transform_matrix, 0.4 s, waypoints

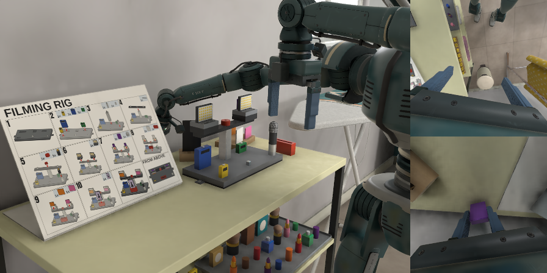R 474 -685 42, 19 -20 -96, 72 69 0, 37. L 416 -12 323, 0 0 -100, 0 100 0, 110. Base. Camera 973 662 534, -45 -85 -29, -89 46 1
right matrix: -0.664 0.724 0.188 0.474 0.695 0.690 -0.200 -0.685 -0.274 -0.002 -0.962 0.042; gripper: 0.037
left matrix: -1.000 0.000 0.000 0.416 0.000 1.000 0.000 -0.012 0.000 0.000 -1.000 0.323; gripper: 0.110
base: 0.000 0.000 0.000

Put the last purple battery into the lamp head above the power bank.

right matrix: -0.279 0.948 0.155 0.458 0.944 0.300 -0.135 -0.666 -0.174 0.108 -0.979 0.093; gripper: 0.034
